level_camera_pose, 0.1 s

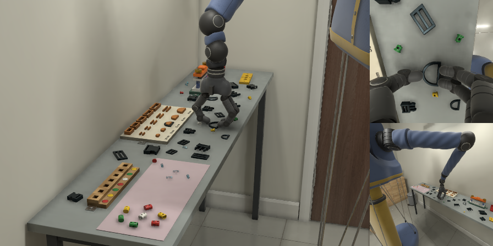R 113 718 1912, 1 100 0, 92 -1 -40, 33, tips 0 -30 159, 15 26 160, -15 26 160. Base. Camera 722, 0 35 94, 100 -1 0
R528679728501600500592499460033t500500500i500500500m500500500 B500500500

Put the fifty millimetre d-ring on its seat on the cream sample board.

R528679728501600500592499460018t500507497i500494498m500494498
